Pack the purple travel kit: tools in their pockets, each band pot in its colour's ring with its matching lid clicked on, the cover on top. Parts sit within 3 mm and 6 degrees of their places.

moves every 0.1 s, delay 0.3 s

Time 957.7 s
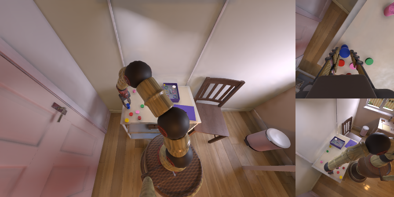C556 R449715382500600500577500564038e492568327

hold
hold
hold
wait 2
R501503499
R501508499
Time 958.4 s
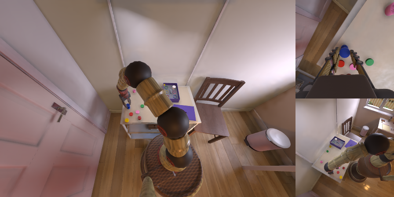C556 R449716382500600500577500564038e492568327

R501511499
R501509499
R501507499500501500500
R501505499500503500500
R501502500500506500500
R501501500500510501500
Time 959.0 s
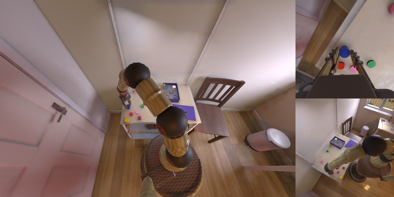C556 R449721382500600500577500564038e490571328

R501500500501511501500
R502500499501511500500
R501499499500507500500
hold
R501498500
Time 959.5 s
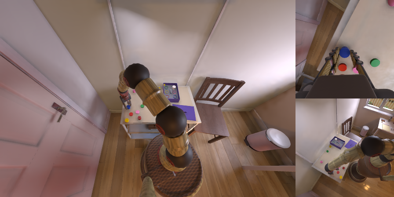C556 R449723382500600500585500553038e490572329

hold
hold
R501501499
R502504499
R502508498
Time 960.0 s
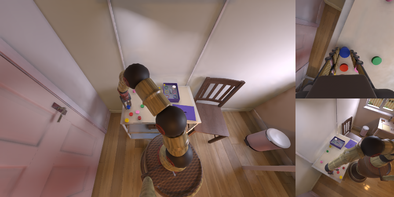C556 R449723382500600500588500548038e490573329

R503512498
R503515497
R504519496
R503520496
R504521496
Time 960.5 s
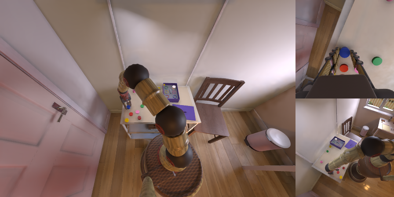C556 R448724383499600500588500548038e489574331

hold
hold
R504517496
R503513497
R502505498
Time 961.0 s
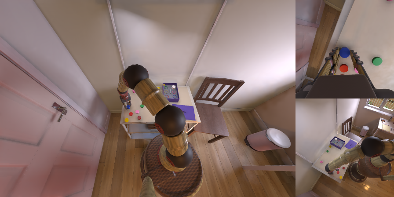C556 R447724384499600500588500548038e487575333

R502498499
R502493499
R502490499
R502487498
R502488498
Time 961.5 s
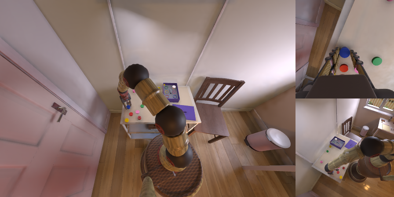C556 R449724382500600500588500548038e489574330

R501491499
R501495499
R501496500
hold
hold
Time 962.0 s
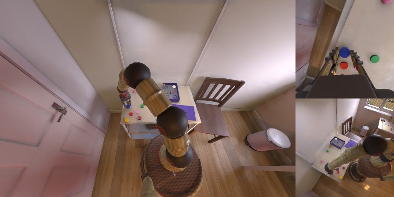C556 R449719382500600500588500548038e491570328

hold
R502495499
R504491500
R511487502
R520485504500499500500
R532486507500498500500
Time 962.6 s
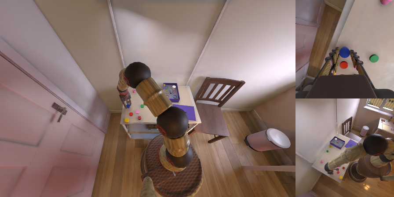C556 R449718382500600500588500548038e491570328

R542488509
R549490511500498500500
R553491512500498499500
R554492512500498499500
R554493511500498499500
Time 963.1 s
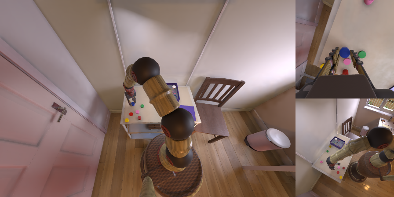C556 R464712385499600500587501549038e500564327

R554492512500498499500
R554492512500498499500
R555492512500498499500
R555493511500498499500
R554493511500498499500
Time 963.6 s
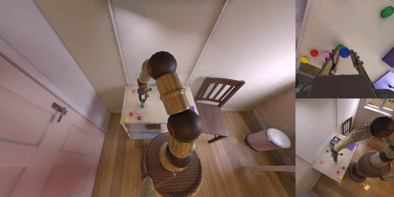C556 R492708392499600500585501553038e514559329

R554493512501498499500
R554492512501498499500
R554492512500498499500
R554492512500498499500
R554493512500498499500
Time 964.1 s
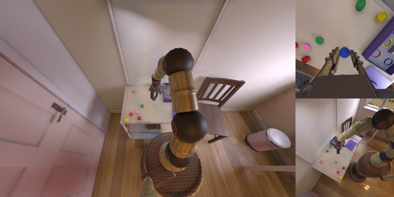C556 R520705398499600500583501556038e529557330

R554492512500498499500
R553492512500498499500
R553494512501498499500
R552497512501498499500
R548503510500498499500
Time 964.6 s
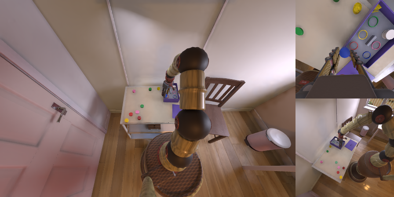C556 R549702405499600500581501559038e542557332

R540509509
R527516506501499498500
R515519503501499498500
R505517500
R501511499
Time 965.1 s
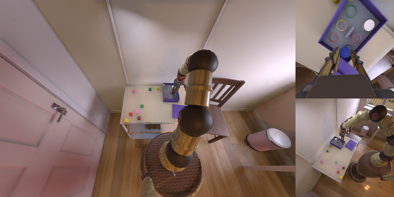C556 R572703410499600500579501561038e555562336

R500506498
R500502499
hold
R499498499
hold
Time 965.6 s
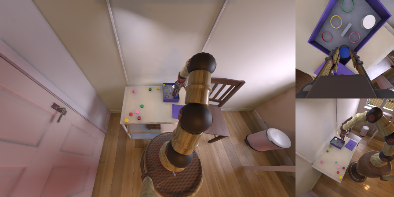C556 R576711411500600500578500562038e558567340

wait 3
R499498499
R498498498
hold
Re501501507
hold
hold
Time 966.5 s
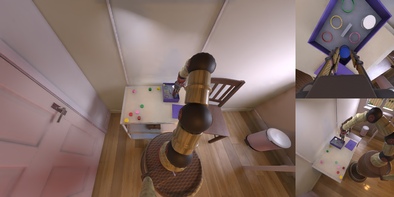C556 R576712411500600500578500562038e557567340

hold
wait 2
R500500500
R500502501
R500503500
R499503499
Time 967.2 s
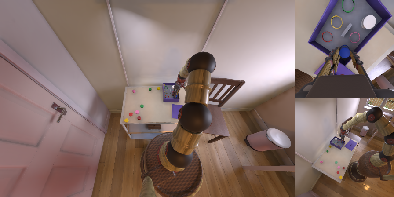C556 R576712411500600500578500562038e557567340

R499503499
R499503499
R500504499500500501500
R500505499
hold
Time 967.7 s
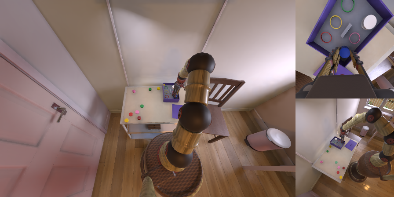C556 R576713412501600500578499562038e558568342

hold
R499502499
R499499498
R499497498
R499495498
hold
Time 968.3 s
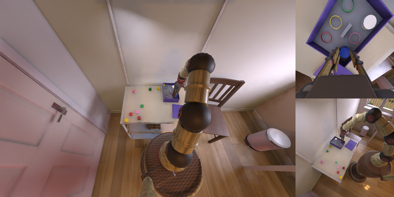C556 R576713413500600501579500562038e558569343

hold
R500497498
hold
hold
hold
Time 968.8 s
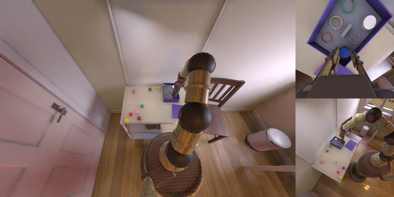C556 R576713412500600500579500562038e558568341

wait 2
R499500498
R499501498
R499502498
R499502499
R499502499
R500501499
R500501499
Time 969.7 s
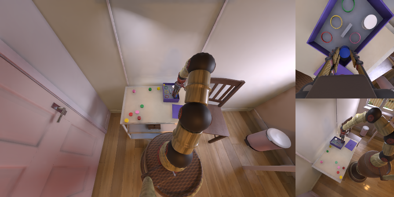C556 R576713411500600500579500562038e558568341

hold
hold
R499500499500500500510
R499500499500500500506
hold
